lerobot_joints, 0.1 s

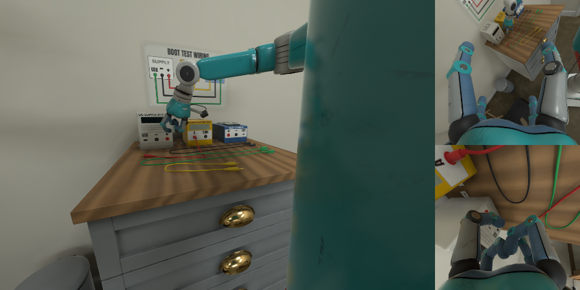R joints 80 86 -79 100 81 -59 -48, 552 -445 83, 48 -5 -88, 9 100 -1, 16, tips 0 -15 111, 5 0 74, 0 15 111, -6 0 74. L joints 87 58 -15 106 -68 86 -65, 384 127 428, 26 -79 -55, -87 -45 23, 126, tips 0 73 123, 73 0 123, 0 -73 123, -73 0 123. Torso joints 408. Base. Head -58 13. Camera 126 -79 157, 52 -83 -23, -85 -53 0
{"right_j1.pos": 79.7, "right_j2.pos": 86.4, "right_j3.pos": -78.6, "right_j4.pos": 100.0, "right_j5.pos": 81.1, "right_j6.pos": -59.2, "right_j7.pos": -48.4, "right_grip.pos": 13, "right_thumb_x.pos": 0.0, "right_thumb_y.pos": -14.5, "right_thumb_z.pos": 111.1, "right_index_x.pos": 5.4, "right_index_y.pos": 0.0, "right_index_z.pos": 74.4, "right_middle_x.pos": 0.0, "right_middle_y.pos": 14.9, "right_middle_z.pos": 111.0, "right_ring_x.pos": -6.3, "right_ring_y.pos": 0.0, "right_ring_z.pos": 74.1, "left_j1.pos": 86.6, "left_j2.pos": 58.0, "left_j3.pos": -14.9, "left_j4.pos": 106.0, "left_j5.pos": -68.5, "left_j6.pos": 85.5, "left_j7.pos": -64.8, "left_grip.pos": 100, "left_thumb_x.pos": 0.0, "left_thumb_y.pos": 72.7, "left_thumb_z.pos": 123.1, "left_index_x.pos": 72.8, "left_index_y.pos": 0.0, "left_index_z.pos": 123.1, "left_middle_x.pos": 0.0, "left_middle_y.pos": -72.8, "left_middle_z.pos": 123.1, "left_ring_x.pos": -72.8, "left_ring_y.pos": 0.0, "left_ring_z.pos": 123.1, "t1.pos": 407.6, "forward.pos": 0.0, "left.pos": 0.0, "turn_left.pos": 0.0, "pan.pos": -57.9, "tilt.pos": 13.2}

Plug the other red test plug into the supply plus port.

{"right_j1.pos": 79.0, "right_j2.pos": 81.8, "right_j3.pos": -77.0, "right_j4.pos": 95.8, "right_j5.pos": 87.5, "right_j6.pos": -56.9, "right_j7.pos": -65.1, "right_grip.pos": 13, "right_thumb_x.pos": 0.0, "right_thumb_y.pos": -14.7, "right_thumb_z.pos": 111.1, "right_index_x.pos": 90.7, "right_index_y.pos": 0.0, "right_index_z.pos": 112.4, "right_middle_x.pos": 0.0, "right_middle_y.pos": 15.5, "right_middle_z.pos": 111.1, "right_ring_x.pos": -91.8, "right_ring_y.pos": 0.0, "right_ring_z.pos": 112.1, "left_j1.pos": 86.6, "left_j2.pos": 58.0, "left_j3.pos": -14.9, "left_j4.pos": 106.0, "left_j5.pos": -68.5, "left_j6.pos": 85.5, "left_j7.pos": -64.8, "left_grip.pos": 100, "left_thumb_x.pos": 0.0, "left_thumb_y.pos": 72.7, "left_thumb_z.pos": 123.1, "left_index_x.pos": 72.8, "left_index_y.pos": 0.0, "left_index_z.pos": 123.1, "left_middle_x.pos": 0.0, "left_middle_y.pos": -72.8, "left_middle_z.pos": 123.1, "left_ring_x.pos": -72.8, "left_ring_y.pos": 0.0, "left_ring_z.pos": 123.1, "t1.pos": 407.5, "forward.pos": 0.0, "left.pos": 0.0, "turn_left.pos": 0.0, "pan.pos": -57.9, "tilt.pos": 13.2}
